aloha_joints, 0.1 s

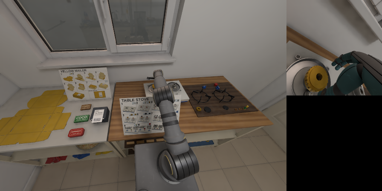R joints -10 58 -23 59 7 30 22, 696 -49 140, 1 -1 -100, 92 -40 2, 62, tips 13 1 105, 20 77 106, 6 75 105. Torso joints 585. Base. Head -6 49. Camera 18 152 754, 66 -7 -75, -10 -100 0
[-0.179, 1.013, -0.407, 1.026, 0.115, 0.532, 0.391, 0.77, 0.013, 0.001, 0.105, 0.020, 0.077, 0.106, 0.006, 0.075, 0.105, 0.585, 0.000, 0.000, 0.000, -0.099, 0.851]

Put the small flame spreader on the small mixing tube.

[-0.056, 0.948, -0.344, 1.087, 0.132, 0.503, 0.256, 0.76, 0.012, 0.000, 0.105, 0.020, 0.078, 0.106, 0.006, 0.074, 0.105, 0.585, 0.000, 0.000, 0.000, -0.100, 0.850]
